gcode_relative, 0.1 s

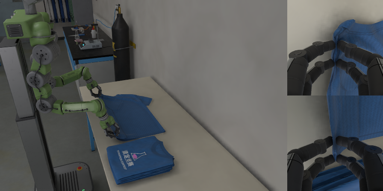R 397 -300 61, 38 0 -93, 93 0 38, 0, tips 18 -8 144, 18 8 144, -18 8 144, -18 -8 144. L 400 302 61, 38 0 -93, 93 0 38, 1, tips 18 10 145, 18 -7 144, -18 -7 144, -18 9 144. Base. Camera 147 -1530 982, 31 83 -46, 94 -35 0

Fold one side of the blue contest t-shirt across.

T1 G91 G1 X-7.1 Y0.2 Z-5.0 A0.1 B0.3 C0.0 S0.0
T2 G91 G1 X-7.3 Y1.0 Z-5.1 A-0.1 B0.4 C0.0 S0.0
